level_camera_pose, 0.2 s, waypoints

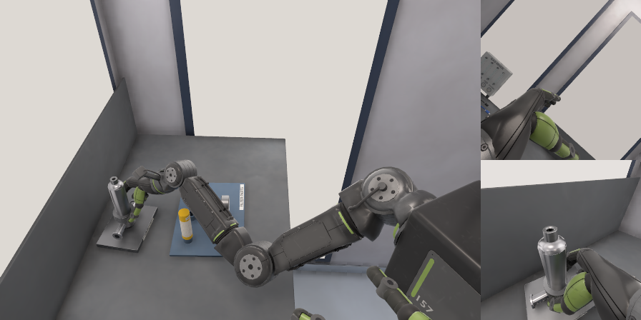R -324 778 690, -50 78 -37, -61 -1 79, 55, tips 15 9 124, 24 80 125, 6 80 126, -10 40 66, -21 39 59. L 101 347 191, -59 2 81, 79 23 57, 96, tips 15 12 123, 21 -106 124, 4 -106 125, -13 -107 122, -28 -104 102. Base. Camera 851, 0 65 76, 100 0 0
R419694423450578463439499579055t500500500i500500500m500500500r500500500l500500500 L525587298441502581579523557096t500500500i500500500m500500500r500500500l500500500 B500500500

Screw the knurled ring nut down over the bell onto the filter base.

R419694423447578466444498583052t500501500i500499500m500497500r500500501 L525587298441502581579524557096
